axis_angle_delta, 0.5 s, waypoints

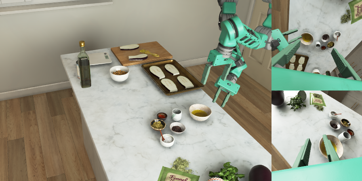R 254 369 114, 57 58 -58, 82 -43 38, 37. L 334 432 306, 12 -6 -99, 95 31 9, 104. Base. Camera 861 1466 960, -14 -83 -55, -99 16 2

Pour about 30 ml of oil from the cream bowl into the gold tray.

right position: 0.7 -0.3 -2.4; rotation: 0.97 0.23 -0.02 0.2
left position: 0.0 0.0 0.0
base: 0.0 0.0 0.0
